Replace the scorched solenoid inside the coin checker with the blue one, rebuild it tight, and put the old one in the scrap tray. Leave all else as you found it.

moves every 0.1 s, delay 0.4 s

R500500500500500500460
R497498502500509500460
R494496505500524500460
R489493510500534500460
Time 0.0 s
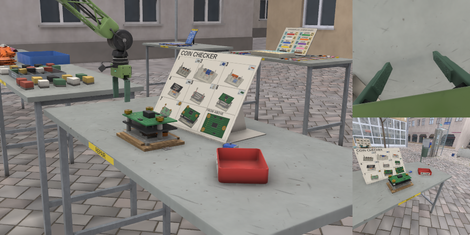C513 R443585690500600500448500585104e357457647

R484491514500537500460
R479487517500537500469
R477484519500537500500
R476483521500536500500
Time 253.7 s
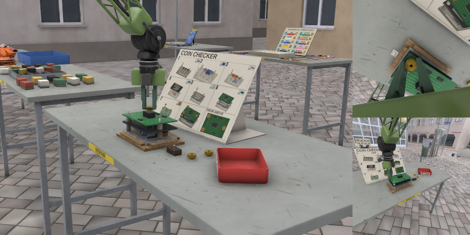C513 R477578596500600500595500470024e409443537

hold
hold
R500500500500483500510
R500500500500466500508
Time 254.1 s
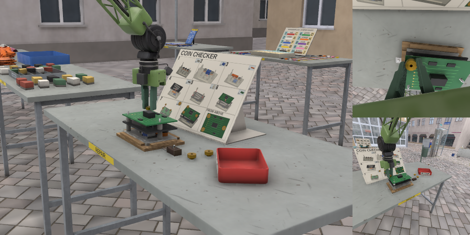C513 R477578596500600500578500437024e409443537

R500500500500459500500
R500500500500459500500
R500500500500459500500
R500500500500459500500
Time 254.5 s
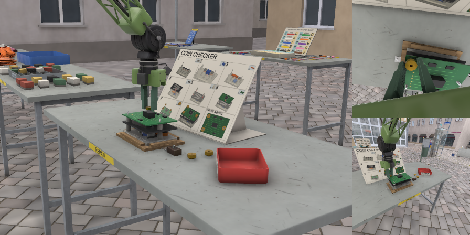C513 R477578596500600500591500458032e409443537

R500500500500459500500
R500500500500459500500
R500500500500459500500
R500500500500459500500
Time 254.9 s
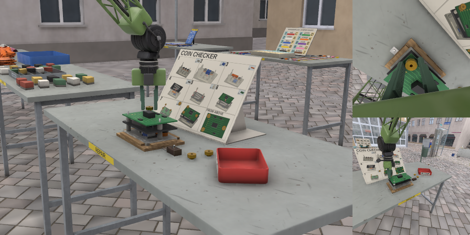C513 R477578596500600500599500517032e409443537

R500500500500459500500
R500500500500459500500
R500500500500458500500
R500500500500458500500
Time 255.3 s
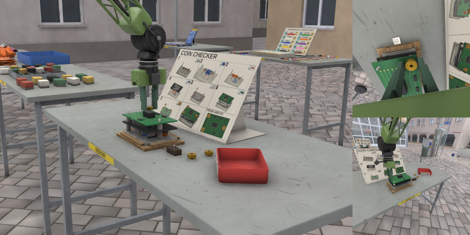C513 R477578596500600500571500570032e409443537

R500500500500459500500
R500500500500459500500
R500500500500459500500
R500500500500459500500
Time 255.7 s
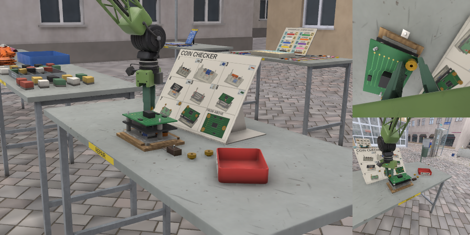C513 R477578596500600500518500598032e409443537

R500500500500459500500
R500500500500459500500
R500500500500459500500
R500500500499459500500
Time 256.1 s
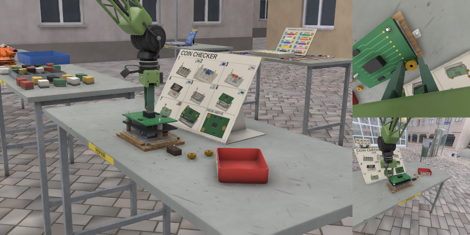C513 R477578596500600500459500591032e409443536

R500500500499458500500
R500500500500458500500
R500500500500459500500
R500500500500459500500
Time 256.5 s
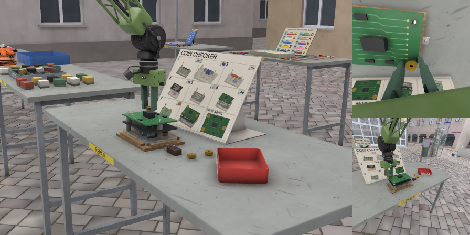C513 R477578596500600500414500551032e409443537

R500501501500459500500
R500500500500459500500
R500500500500459500500
R500500500500459500500
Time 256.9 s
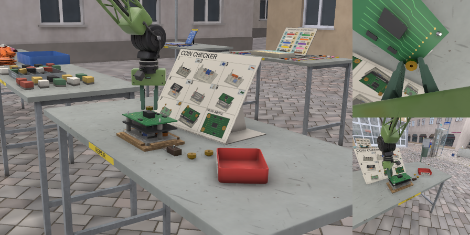C513 R477578596500600500400500493032e409443537

R500500500500459500500
R500500500500459500500
R500500500500459500500
R500500500500459500500
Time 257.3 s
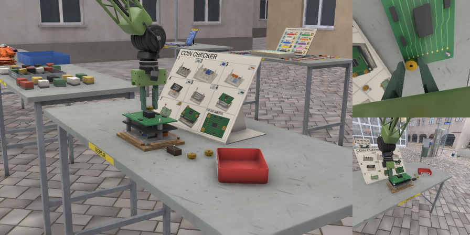C513 R477578596500600500422500437032e409443537

R500500500500459500500
R500500500500458500500
R500500500500458500500
R500500500500459500500
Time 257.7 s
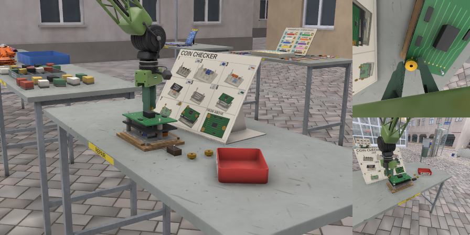C513 R477578596500600500472500404032e409443537

R500500500500462500500
R500500500500476500500
R500500500500491500500
hold
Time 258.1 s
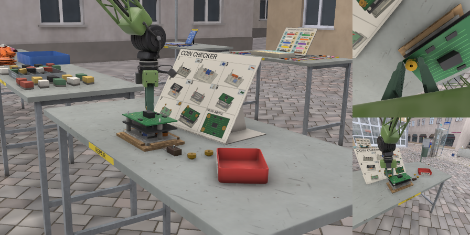C513 R477578596500600500532500405032e409443537

hold
R500500500500517500481
R500500500500534500500
R500500500500541500500
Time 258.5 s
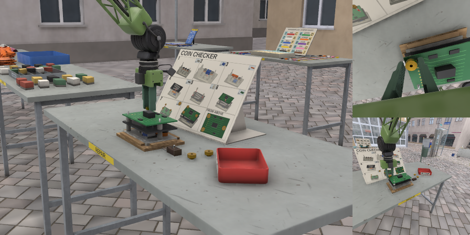C513 R477578596500600500552500415032e409443537

R500500500500541500500
R500500500500541500500
R500500500500541500500
R500500500500542500500
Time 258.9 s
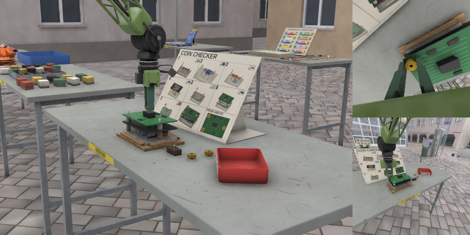C513 R477578596500600500515500401024e409443537

R500500500500542500500
R500500500500541500500
R500500500500541500500
R500500500500541500500
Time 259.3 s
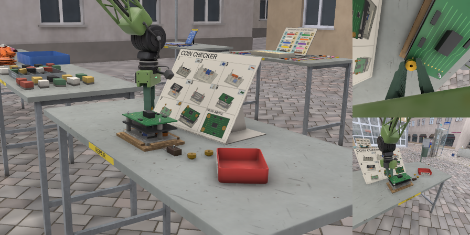C513 R477578596500600500456500410023e409443537

R500500500500541500500
R500500500500541500500
R500500500500542500500
R500500500500542500500
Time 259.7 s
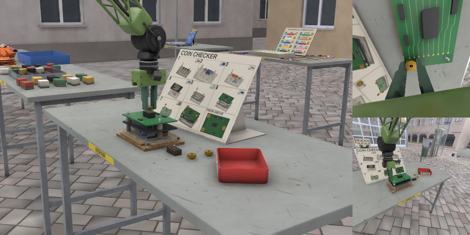C513 R477578596500600500413500451023e409443537

R500500500500541500500
R500500500500541500500
R500500500500541500500
R500500500500541500500
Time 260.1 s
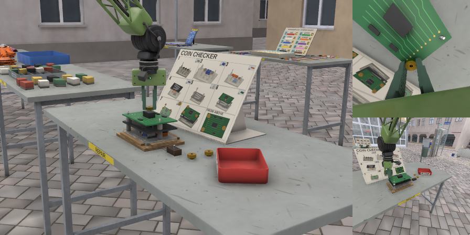C513 R477578596500600500401500510023e409443537

R500500500500541500500
R500500500500541500500
R500500500500542500500
R500500500500542500500
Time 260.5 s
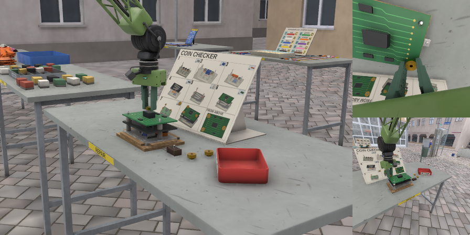C513 R477578596500600500424500565023e409443537

R500500500500541500500
R500500500500541500500
R500500500500541500500
R500500500500541500500
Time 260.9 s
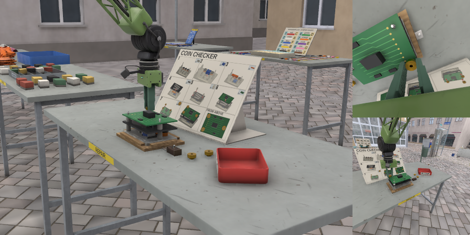C513 R477578596500600500475500597023e409443537

R500500500500541500500
R500500500500542500500
R500500500500542500500
R500500500500541500500
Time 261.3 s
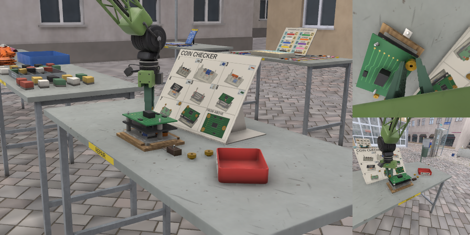C513 R477578596500600500535500594023e409443537

R500500500500541500500
R500500500500541500500
R500500500500541500500
R500500500500541500500
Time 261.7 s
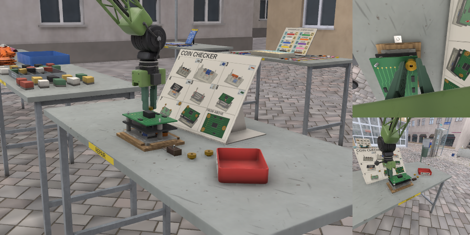C513 R477578596500600500582500557023e409443537

R500500500500541500500
R500500500500541500500
R500500500500542500500
R500500500500539500500
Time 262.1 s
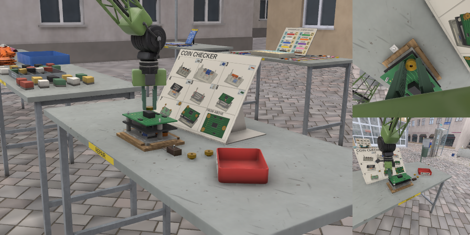C513 R477578596500600500600500500023e409443537

R500500500500524500500
R500500500500509500500
hold
hold
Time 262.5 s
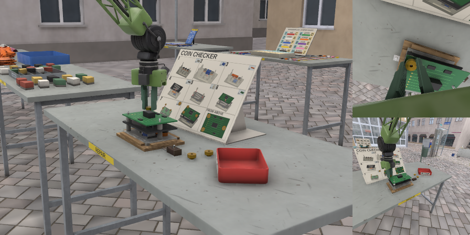C513 R477578596500600500583500444023e409443537

R500500500500483500510
R500500500500466500509
R500500500500459500500
R500500500500459500500
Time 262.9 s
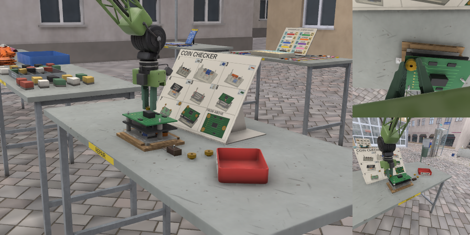C513 R477578596500600500578500437023e409443537

R500500500500459500500
R500500500500459500500
R500500500500458500500
R500500500500458500500
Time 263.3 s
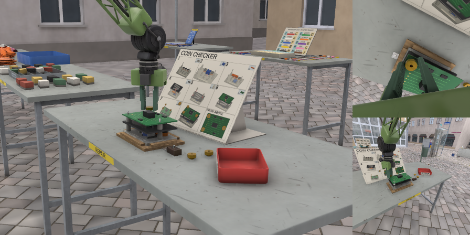C513 R477578596500600500599500486032e409443537

R500500500500459500500
R500500500500459500500
R500500500500459500500
R500500500500459500500
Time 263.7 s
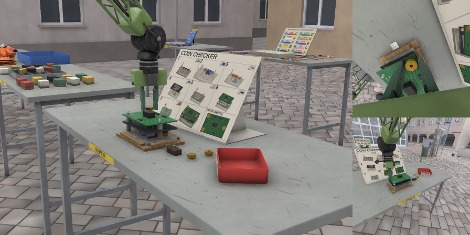C513 R477578596500600500589500546032e409443537

R500500500500459500500
R500500500500459500500
R500500500500459500500
R500500500500459500500
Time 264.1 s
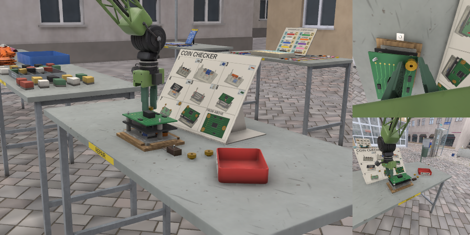C513 R477578596500600500547500588032e409443537

R500500500500459500500
R500500500500459500500
R500500500500459500500
R500500500500458500500
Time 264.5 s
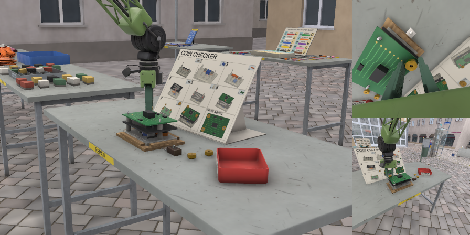C513 R477578596500600500488500599032e409443537

R500500500500458500500
R500500500500459500500
R500500500500459500500
R500500500500459500500
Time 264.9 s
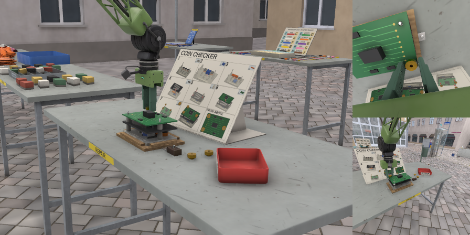C513 R477578596500600500433500574032e409443537

R500500500500459500500
R500500500500459500500
R500500500500459500500
R500500500500459500500
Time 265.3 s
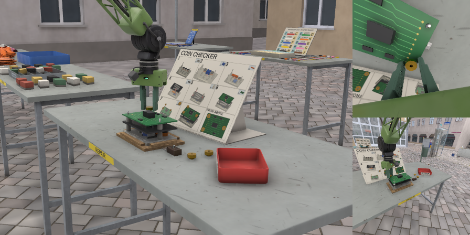C513 R477578596500600500403500523032e409443537

R500500500500459499500
R500500500500459499500
R499500500500459500500
R500500500500458500500
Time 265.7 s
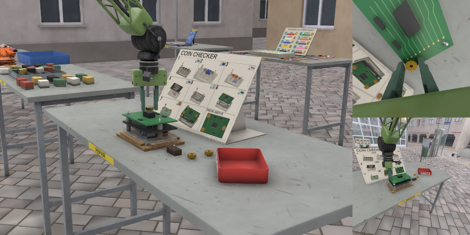C513 R477578596500600500407500463032e409443537

R500500500500458500500
R500500500500459500500
R500500500500459500500
R500500500500459500500
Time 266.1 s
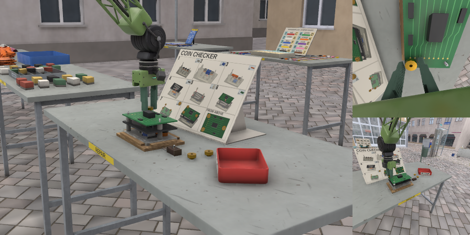C513 R477578596500600500445500417032e409443537

R500500500500459500500
R500500500500459500500
R500500500500462500500
R500500500500476500500
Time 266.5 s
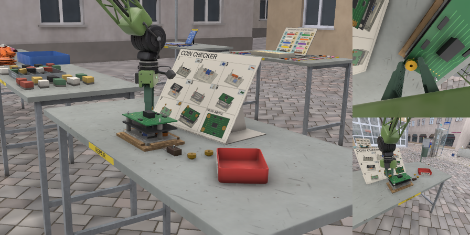C513 R477578596500600500502500400032e409443537

R500500500500491500500
R500500500
R500500500500500500500
R500500500500503500481
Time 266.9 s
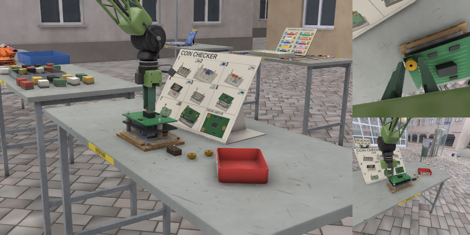C513 R477578596500600500550500414032e409443537

R500500500500517500500
R500500500500532500500
R500500500500540500500
R500500500500541500500
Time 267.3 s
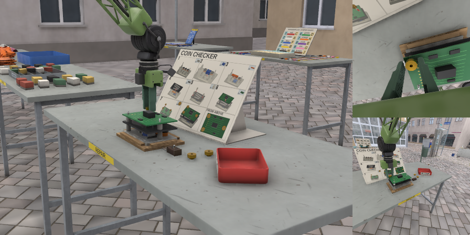C513 R477578596500600500551500414028e409443537

R500500500500541500500
R500500500500541500500
R500500500500542500500
R500500500500542500500
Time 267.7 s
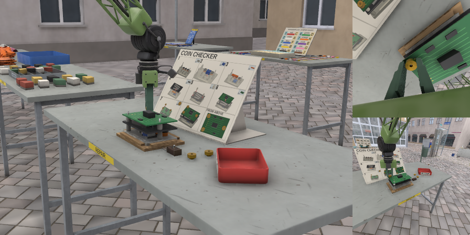C513 R477578596500600500500500400024e409443537

R500500500500541500500
R500500500500541500500
R500500500500541500500
R500500500500541500500
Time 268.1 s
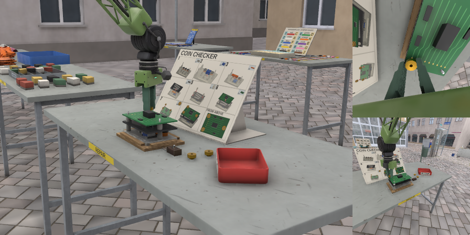C513 R477578596500600500443500418024e409443537

R500500499500541500500
R500500499500542500500
R500500500500542500500
R500500500500541500500
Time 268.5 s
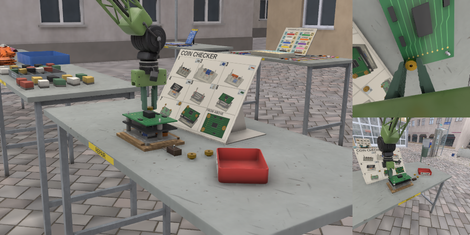C513 R477578596500600500406500465024e409443537

R500500500500541500500
R500500499500541500500
R500500500500541500500
R499500500500541500500
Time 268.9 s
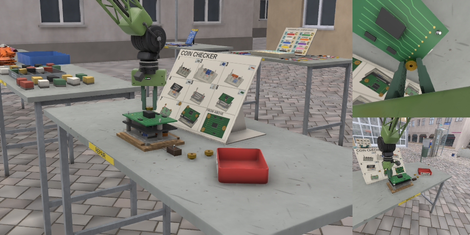C513 R477578596500600500403500525024e409443537

R499500500500541500500
R499500500500542500500
R500500500500542500500
R500500500500541500500
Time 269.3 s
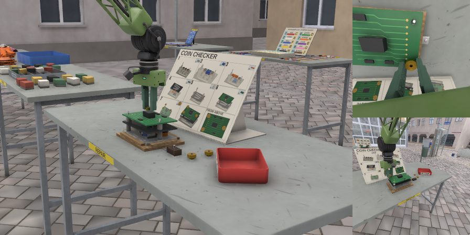C513 R478578596500600500435500576024e409443537

R499500500500541500500
R499500500500541500500
R499500500500541500500
R499500500500541500500
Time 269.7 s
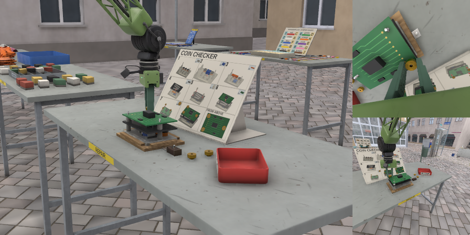C513 R478578596500600500490500600024e409443537

R499500500500542500500
R499500500500542500500
R499500500500541500500
R500500500500541500500
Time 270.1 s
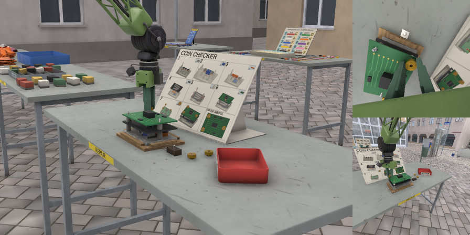C513 R477578596500600500548500587024e409443537

R500500500500541500500
R500500500500541500500
R499500500500541500500
R500500500500541500500
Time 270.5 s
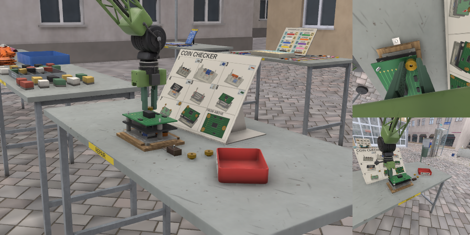C513 R477579596500600500590500544024e409443537

R500500500500541500500
R500500500500542500500
R500500500500539500500
R500500500500524500500
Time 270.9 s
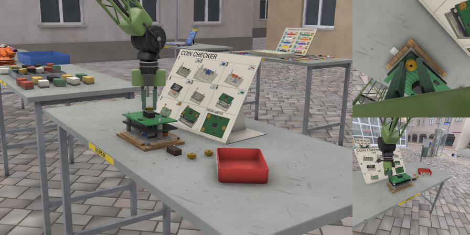C513 R477579596500600500599500485024e409443537

R500500500500509500500
hold
hold
R500500500500483500510
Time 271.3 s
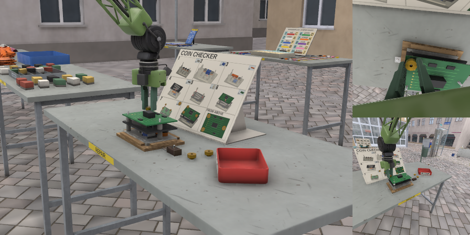C513 R477579596500600500579500438024e409443537

R500500500500465500507
R500500500500458500500
R500500500500458500500
R500500500500458500500
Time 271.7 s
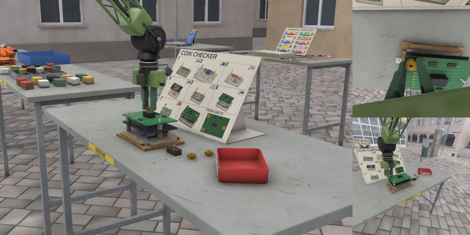C513 R477579596500600500583500444027e409443537

R500500500500457500500
R500500500500457500500
R500500500500458500500
R500500500500458500500
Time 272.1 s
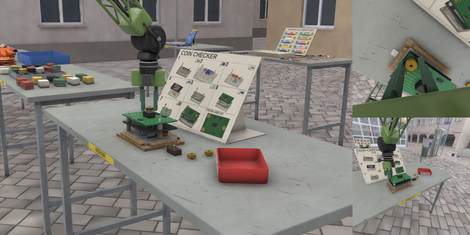C513 R477579596500600500600500503032e409443537

R500500500500458500500
R500500500500458500500
R500500500500458500500
R500500500500458500500
